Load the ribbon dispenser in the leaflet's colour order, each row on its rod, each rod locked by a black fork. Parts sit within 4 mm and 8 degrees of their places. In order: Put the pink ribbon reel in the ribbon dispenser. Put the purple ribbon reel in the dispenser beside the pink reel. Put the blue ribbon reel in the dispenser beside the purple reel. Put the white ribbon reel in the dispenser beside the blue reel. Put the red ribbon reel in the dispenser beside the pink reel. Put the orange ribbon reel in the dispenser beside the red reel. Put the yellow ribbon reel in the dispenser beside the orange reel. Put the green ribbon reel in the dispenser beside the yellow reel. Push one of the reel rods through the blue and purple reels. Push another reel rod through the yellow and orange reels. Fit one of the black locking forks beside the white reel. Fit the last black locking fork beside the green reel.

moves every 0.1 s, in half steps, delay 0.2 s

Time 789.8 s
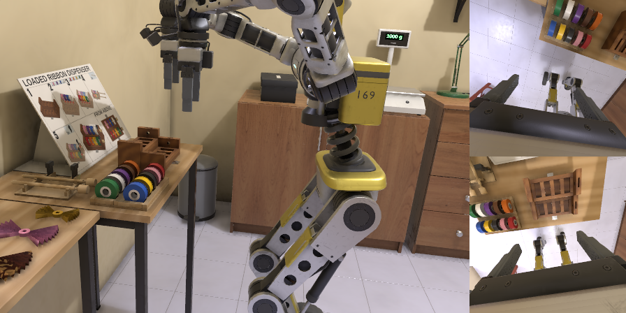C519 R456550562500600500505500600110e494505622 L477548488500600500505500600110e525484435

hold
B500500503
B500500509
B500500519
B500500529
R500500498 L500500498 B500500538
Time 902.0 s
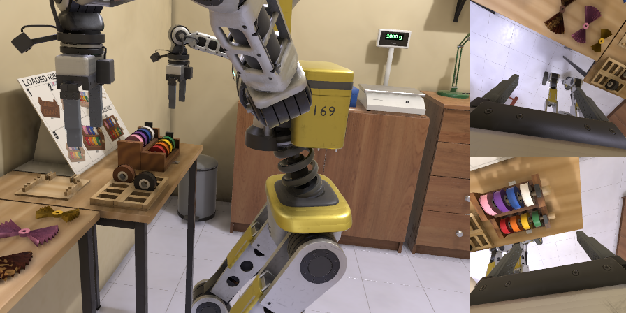C519 R456570592499600500514500599110e525531608 L441548417500600500496500600110e493484369

done
